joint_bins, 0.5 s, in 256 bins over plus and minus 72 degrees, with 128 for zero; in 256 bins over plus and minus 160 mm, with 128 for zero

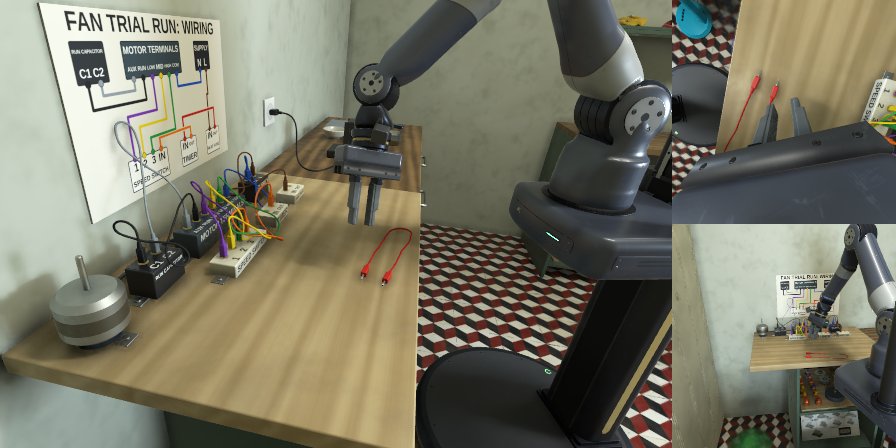R joints 4 45 92 32 43 48, 523 49 100, 9 35 -93, 96 22 18, 22. Torso joints 542. Base. Camera 649 649 388, -12 -89 -44, -99 10 6

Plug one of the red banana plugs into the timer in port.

146 135 149 180 135 104 51 128 128 128 128
